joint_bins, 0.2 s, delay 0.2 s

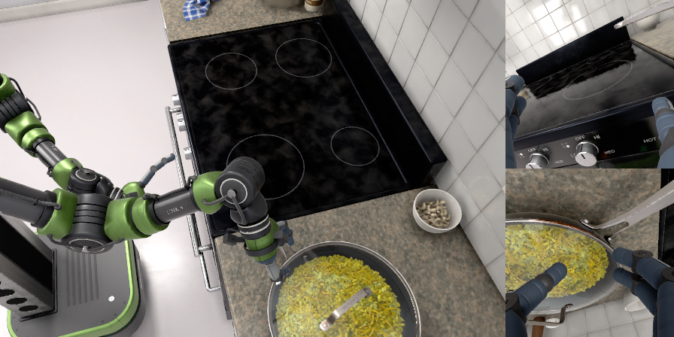R joints 13 37 86 -37 -100 -90, 705 -425 1054, 42 -3 -91, 30 95 10, 46, tips 0 -32 145, 12 31 147, -12 31 147. L joints -58 0 93 -53 -36 122, 513 -138 964, 99 12 1, 11 -86 -50, 126, tips 0 75 145, 12 -73 147, -12 -74 146. Torso joints 650. Camera 549 -731 1901, 15 53 -84, 97 -26 1

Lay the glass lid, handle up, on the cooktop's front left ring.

123 131 118 108 143 120 94 128 128 128 128 128 128 128 128 128 126 118 135 126 123 132 255 128 128 128 128 128 128 128 128 128 128
